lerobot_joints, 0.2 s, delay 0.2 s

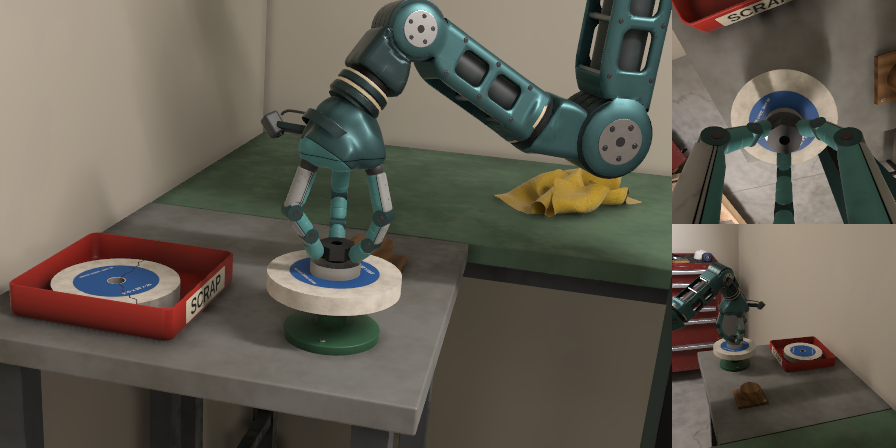R joints -14 -5 126 12 -83 165, 381 98 109, 0 0 -100, -85 -53 0, 33, tips 0 -25 151, 22 13 152, -21 12 152. Torso joints 791. Base. Camera 365 1029 434, 2 -95 -31, -100 -4 6
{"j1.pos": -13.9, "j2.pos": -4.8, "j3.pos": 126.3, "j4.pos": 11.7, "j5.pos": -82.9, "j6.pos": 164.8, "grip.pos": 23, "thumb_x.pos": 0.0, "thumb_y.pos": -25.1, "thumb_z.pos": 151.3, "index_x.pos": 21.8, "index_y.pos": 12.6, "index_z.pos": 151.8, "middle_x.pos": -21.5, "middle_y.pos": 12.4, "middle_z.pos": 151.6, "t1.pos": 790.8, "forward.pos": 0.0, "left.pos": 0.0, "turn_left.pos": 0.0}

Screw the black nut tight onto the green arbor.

{"j1.pos": -13.2, "j2.pos": -4.4, "j3.pos": 126.2, "j4.pos": 13.7, "j5.pos": -83.9, "j6.pos": 162.1, "grip.pos": 25, "thumb_x.pos": 0.0, "thumb_y.pos": -28.4, "thumb_z.pos": 151.4, "index_x.pos": 23.7, "index_y.pos": 14.1, "index_z.pos": 152.1, "middle_x.pos": -23.6, "middle_y.pos": 14.0, "middle_z.pos": 152.0, "t1.pos": 791.0, "forward.pos": -0.1, "left.pos": 0.0, "turn_left.pos": 0.0}
